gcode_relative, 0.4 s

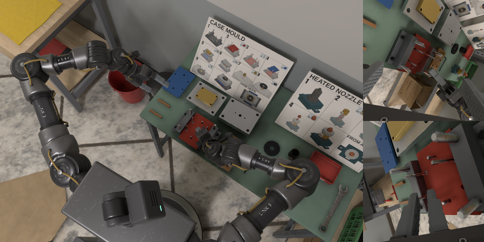R 484 -2 110, 43 59 -68, -16 -69 -71, 12. L 523 227 242, 18 -68 -71, 19 -68 71, 110. Base. Camera 82 -179 1347, 30 20 -93, 51 -86 -2

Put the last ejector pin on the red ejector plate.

T1 G91 G1 X-0.1 Y-24.1 Z0.5 A7.6 B13.7 C-18.2 S12.4
